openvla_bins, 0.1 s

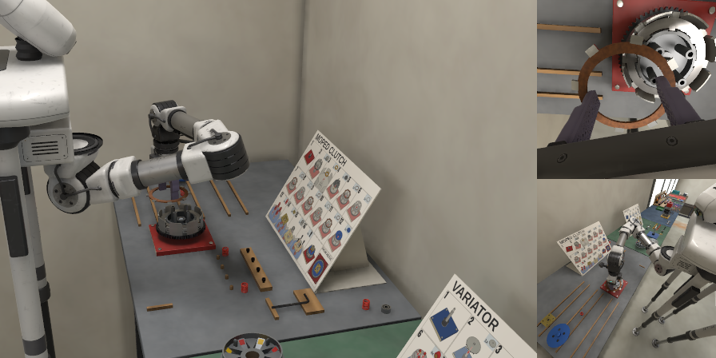R -276 33 1851, -2 91 41, 55 35 -76, 68. Base. Camera 903, 3 -92 -40

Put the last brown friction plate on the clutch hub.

136 135 121 129 123 126 164 128 128 128
